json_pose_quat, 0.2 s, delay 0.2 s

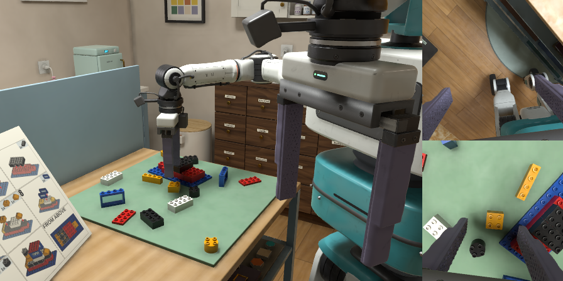R 281 -528 925, 0 0 -100, -52 -85 0, 77. L 339 155 1145, 0 0 -100, 0 -100 0, 128. Base. Camera 599 431 1354, -39 -86 -33, -91 42 0
{"right": {"position": [0.281, -0.528, 0.925], "rotation": [0.002, 0.962, -0.273, 0.001], "gripper": 0.077}, "left": {"position": [0.339, 0.155, 1.145], "rotation": [0.000, 1.000, 0.001, 0.001], "gripper": 0.128}, "base": [0.000, 0.000, 0.000]}

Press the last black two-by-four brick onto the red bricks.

{"right": {"position": [0.333, -0.458, 0.920], "rotation": [0.000, 0.991, -0.133, 0.001]}}
